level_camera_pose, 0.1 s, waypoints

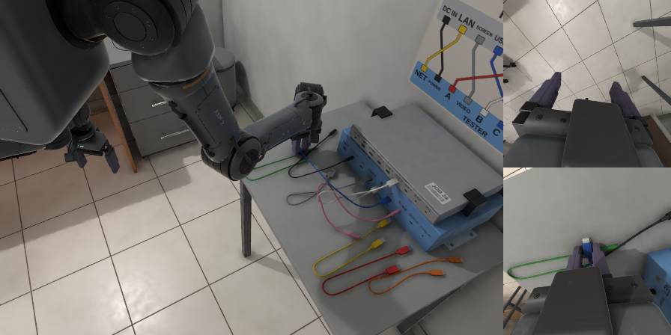R 160 805 748, 0 100 0, 94 0 35, 23. L -444 784 660, 0 100 0, 98 0 -19, 94. Base. Camera 1604, 1 77 64, 100 -1 0
R540701437500600500594500535023 L389696415500600500598500481094 B500500500

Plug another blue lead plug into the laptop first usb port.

R540701437500600500594500535000
